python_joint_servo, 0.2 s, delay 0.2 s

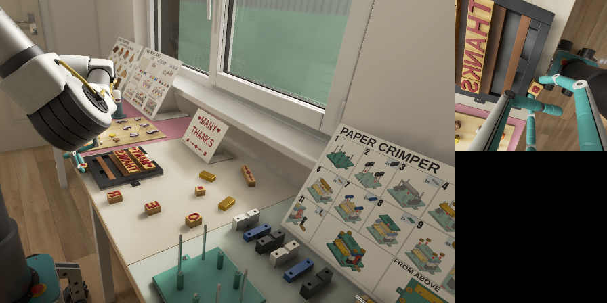R joints 31 25 -71 107 -142 94 82, 288 9 19, -1 0 -100, -98 20 1, 55, tips 0 53 154, 21 12 199, -22 12 199. Torso joints 477. Base. Camera 140 -860 495, 56 70 -44, 80 -59 9
arm.servo_j([0.542, 0.442, -1.234, 1.875, -2.485, 1.642, 1.433])
arm.gripper.move(0.055)
arm.move_thumb(0.000, 0.053, 0.154)
arm.move_index(0.021, 0.012, 0.199)
arm.move_middle(-0.022, 0.012, 0.199)
torso.move(0.477)
base.move(0.000, 0.000, 0.000)

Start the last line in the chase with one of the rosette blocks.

arm.servo_j([0.541, 0.443, -1.234, 1.876, -2.486, 1.641, 1.433])
arm.gripper.move(0.050)
arm.move_thumb(0.000, 0.053, 0.155)
arm.move_index(0.017, 0.010, 0.200)
arm.move_middle(-0.018, 0.010, 0.200)
